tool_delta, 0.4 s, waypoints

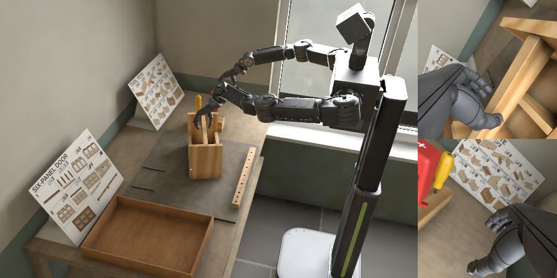R 119 1127 2063, -6 100 -5, -96 -5 27, 62, tips 12 2 104, 18 77 105, 4 77 105, -10 77 102, -23 78 91. L -6 1109 1641, 3 95 -32, 100 -6 -8, 36, tips 13 -15 104, 17 -64 105, 4 -63 105, -10 -65 102, -24 -66 92. Base. Camera 2134, 1 58 81, 100 -2 0

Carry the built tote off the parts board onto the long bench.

R500500500500500500499t500500500i500500500m500500500r500500500l499500500 L499500491t500500500i500500500m500500500r500500500l500500500 B500500500
